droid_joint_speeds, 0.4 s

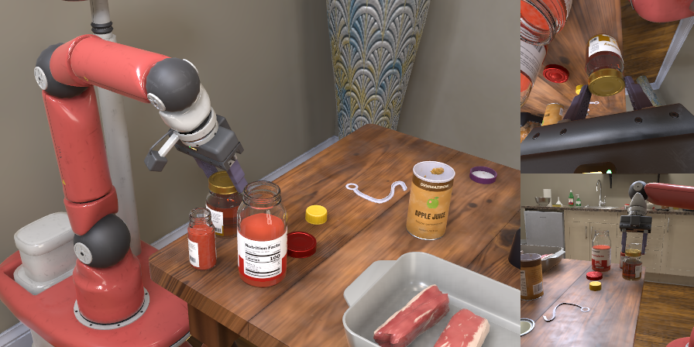R joints -8 -9 -14 93 25 98 -94, 378 53 105, -1 45 -89, -100 -1 0, 58. Torso joints 177. Camera 1038 -620 649, -57 66 -50, 76 65 -1

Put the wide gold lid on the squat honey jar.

[0.28, -0.29, 0.32, 0.28, -0.09, -0.51, 1.11, 0.56, 0.000]
